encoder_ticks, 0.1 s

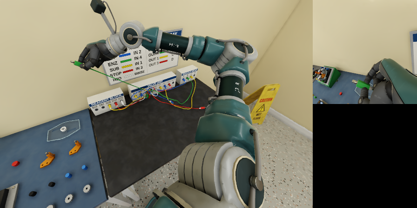R joints 124 75 -109 111 -71 38 -114, 550 -172 390, 11 84 -52, 98 -17 -6, 0, tips 17 36 105, 19 57 107, 6 45 62, -10 43 56, -22 42 51. Torso joints 723. Base. Head -49 46. Camera 106 -69 595, 45 -52 -72, -76 -65 0
3461,2896,808,3309,1239,2475,753,0,17,36,105,19,57,107,6,45,62,-10,43,56,-22,42,51,723,0,0,2048,1489,2572

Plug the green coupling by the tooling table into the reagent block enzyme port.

3463,2891,809,3307,1236,2476,757,0,21,56,93,23,40,95,6,45,62,-10,43,56,-22,42,51,723,0,0,2048,1490,2572
